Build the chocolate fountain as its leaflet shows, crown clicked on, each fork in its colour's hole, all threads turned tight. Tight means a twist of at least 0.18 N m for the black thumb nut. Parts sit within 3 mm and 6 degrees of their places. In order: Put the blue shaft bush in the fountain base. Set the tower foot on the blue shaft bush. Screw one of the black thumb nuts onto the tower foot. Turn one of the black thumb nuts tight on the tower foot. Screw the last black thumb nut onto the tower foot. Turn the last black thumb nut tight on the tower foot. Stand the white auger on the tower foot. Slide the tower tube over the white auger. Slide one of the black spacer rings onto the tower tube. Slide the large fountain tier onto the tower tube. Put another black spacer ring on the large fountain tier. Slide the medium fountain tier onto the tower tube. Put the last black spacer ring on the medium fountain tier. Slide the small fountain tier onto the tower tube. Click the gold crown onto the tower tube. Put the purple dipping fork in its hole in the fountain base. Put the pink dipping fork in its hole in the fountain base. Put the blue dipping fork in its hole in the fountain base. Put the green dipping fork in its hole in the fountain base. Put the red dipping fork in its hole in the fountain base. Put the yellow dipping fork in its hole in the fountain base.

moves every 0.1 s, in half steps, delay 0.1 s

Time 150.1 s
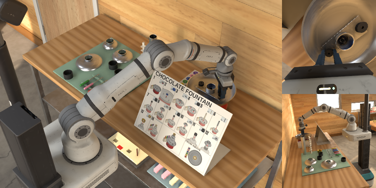C544 R583826584500600500493500600026e508731542

R496500499501618501500
R496500499501618501500
R496500499501616501500
R497500500503616500500
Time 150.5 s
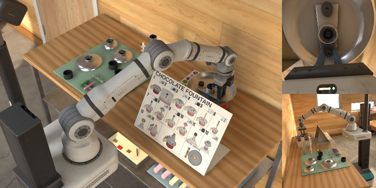C544 R583826584500600500572501569026e508731542

R497500500503618500500
R497500500500618500500
R497500500500618500500
R499500501500618500500
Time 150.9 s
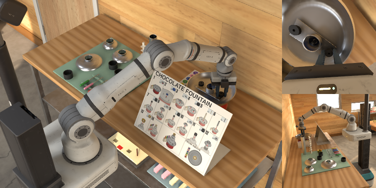C544 R583826583500600500599500488026e508731542

R499500501500614500500
R499500501500576500500
R500500500501530499500
hold
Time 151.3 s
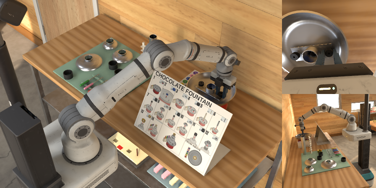C544 R583826584500600500570500429026e508731542

hold
R500500500500500500510
R500500500500500500509
hold
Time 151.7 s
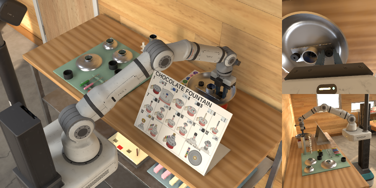C544 R583826584500600500569500428031e508731542

hold
R500500500500498500500
R500500500500464500500
R499500499500420500500
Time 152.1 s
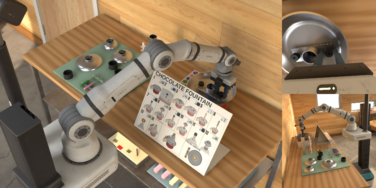C544 R583826584500600500572500431035e508731542

R499500499500398500500
R500498500500394500500
R500500500500392500500
R500500500500392500500
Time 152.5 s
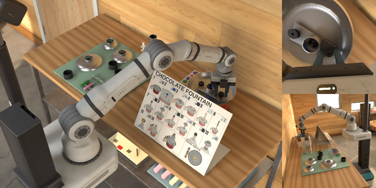C544 R583826584500600500600500499035e508731542

R500500500500392500500
R500498500499392499500
R499498499499392499500
R499498499500394500500
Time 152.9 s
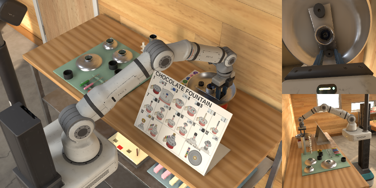C544 R583826584500600500569500573035e508731542

R500500500499394501500
R500500500500392500500
R499500501500392500500
R500498500499392499500
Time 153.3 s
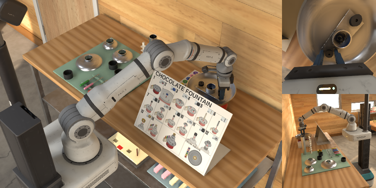C544 R583826584500600500495500600035e508731542

R500500500499392499500
R500500500500392500500
R499500499500394500500
R499500499500396500500
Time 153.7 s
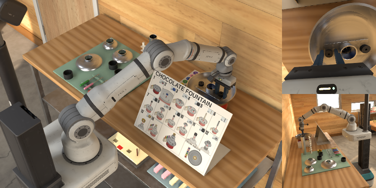C544 R583826584500600500424500565035e508731542

R500498500500428500500
R500498500500472500500
R500500500
hold
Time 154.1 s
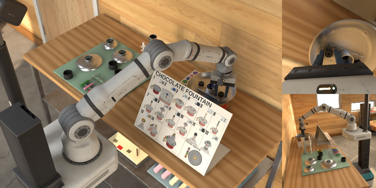C544 R583826584499600501404499528035e508731542

R500500500499500499484
hold
hold
hold
hold
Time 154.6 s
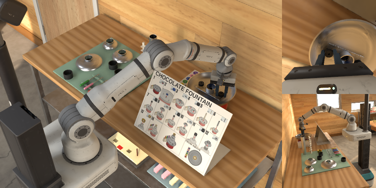C544 R583826584500600500404500528027e508731542

hold
R497500500501504501500
R499500499501532501490
R499500499501568501500
R499500499501588501500
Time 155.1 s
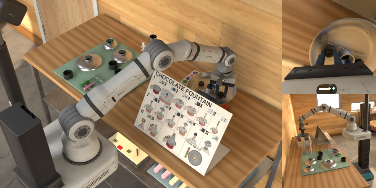C544 R583826584500600500407500537026e508731542

R499500499501594501500
R499500499501594501500
R499500499501592501500
R499498499501592501500
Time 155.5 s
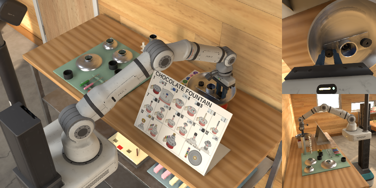C544 R583826584500600500444500583026e508731542

R499498499501594501500
R499498499503594500500
R499498499503594500500
R499498499503594500500
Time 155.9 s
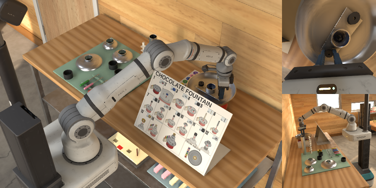C544 R583826584500600499520501598026e508731543

R499498499503594500500
R499498499503592500500
R499498499501592499500
R499498499501586499500
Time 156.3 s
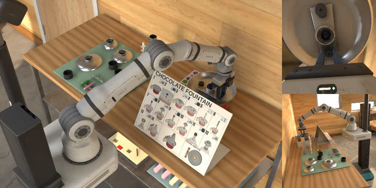C544 R583826584499600500579501562026e508731542

R499498499501576499500
R499498499501566499500
R497498497501558499500
R497498497501550499500
